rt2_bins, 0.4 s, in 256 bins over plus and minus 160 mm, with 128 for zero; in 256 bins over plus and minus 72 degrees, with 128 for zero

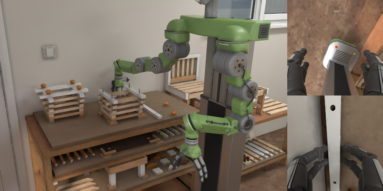R 150 -825 43, 0 -13 -99, -4 99 -13, 33, tips 18 -24 147, 18 24 146, -18 24 146, -18 -24 146. L 264 190 -2, 0 0 -100, 35 -94 0, 126, tips 18 74 147, 18 -74 147, -18 -74 147, -18 74 147. Base. Camera 1031 1077 770, -48 -82 -33, -86 50 1

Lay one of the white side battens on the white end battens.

0 128 128 127 128 128 128 198 128 132 128 128 125 128 128 125 128 128 131 128 128 128 128 128 128 128 0 128 128 128 128 128 128 128 128 128 128 128 128 128 128 128
